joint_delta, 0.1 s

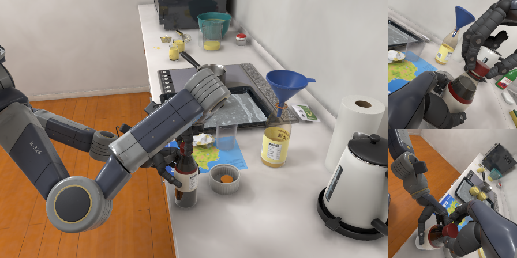R joints 88 63 -56 81 91 -101 -63, 385 -466 189, 0 0 -100, 62 78 0, 23, tips 15 27 124, 24 64 125, 6 66 125, -10 40 61, -21 40 56. L joints -56 52 -35 28 -40 -13 145, 383 -467 87, -14 -90 -40, -99 16 -2, 51, tips 21 -15 124, 22 -81 125, 5 -82 125, -12 -82 122, -28 -77 109. Torso joints 633. Camera -144 -864 678, 68 48 -55, 57 -82 -1

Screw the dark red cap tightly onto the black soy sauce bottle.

R550454504601413571696485t502523492i498489496m500488495r500500498l500500499 L493502503474499507508485t499454483i498529494m499516497r500506500l500500500
